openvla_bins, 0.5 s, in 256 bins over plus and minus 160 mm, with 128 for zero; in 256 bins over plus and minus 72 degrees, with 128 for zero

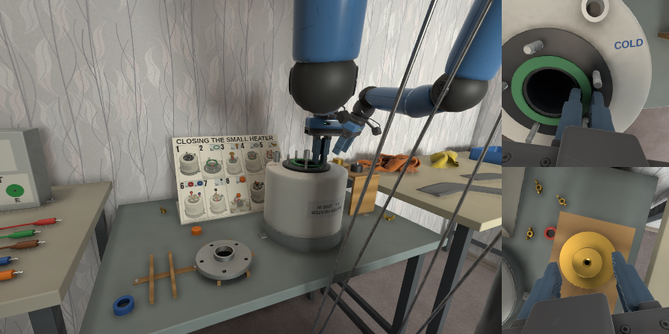R 365 -70 948, -29 82 50, 70 -18 69, 62. L 206 -24 698, -3 96 28, 100 1 8, 13. Base. Camera 394, 2 -96 -27

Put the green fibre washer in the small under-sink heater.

127 159 137 128 128 128 84 127 123 127 128 128 128 70 128 128 128
